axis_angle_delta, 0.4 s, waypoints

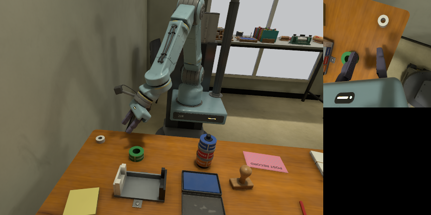R 567 -267 79, 32 -56 -76, -87 -50 0, 46. Camera 1126 -105 465, -87 -5 -49, -9 100 5

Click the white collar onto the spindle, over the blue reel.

position: -0.8 -7.0 -2.4; rotation: -0.79 0.02 -0.62 0.1
